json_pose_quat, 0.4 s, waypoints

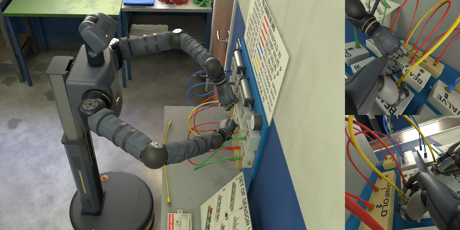R 655 -90 1039, 61 30 -74, -5 94 34, 3, tips 18 34 106, 18 58 108, 6 45 63, -10 43 55, -22 42 50. L 652 -2 1155, 63 42 -66, -1 85 53, 2, tips 18 -35 106, 20 -58 108, 6 -45 62, -10 -43 55, -22 -43 50. Base. Camera 407 -1213 2197, -2 73 -68, 100 4 1
{"right": {"position": [0.655, -0.090, 1.039], "rotation": [0.319, 0.030, 0.931, 0.173], "gripper": 0.003, "thumb": [0.018, 0.034, 0.106], "index": [0.018, 0.058, 0.108], "middle": [0.006, 0.045, 0.063], "ring": [-0.010, 0.043, 0.055], "little": [-0.022, 0.042, 0.050]}, "left": {"position": [0.652, -0.002, 1.155], "rotation": [0.320, 0.088, 0.907, 0.261], "gripper": 0.002, "thumb": [0.018, -0.035, 0.106], "index": [0.020, -0.058, 0.108], "middle": [0.006, -0.045, 0.062], "ring": [-0.010, -0.043, 0.055], "little": [-0.022, -0.043, 0.050]}, "base": [0.000, 0.000, 0.000]}

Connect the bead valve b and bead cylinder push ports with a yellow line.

{"right": {"position": [0.661, -0.090, 1.041], "rotation": [0.323, 0.030, 0.930, 0.174], "gripper": 0.000, "thumb": [0.019, 0.043, 0.102], "index": [0.021, 0.047, 0.101], "ring": [-0.011, 0.043, 0.056]}, "left": {"position": [0.658, -0.002, 1.156], "rotation": [0.329, 0.090, 0.903, 0.261], "gripper": 0.000, "thumb": [0.019, -0.043, 0.103], "index": [0.021, -0.048, 0.101], "middle": [0.006, -0.045, 0.061], "ring": [-0.011, -0.044, 0.055]}, "base": [0.000, 0.000, 0.001]}
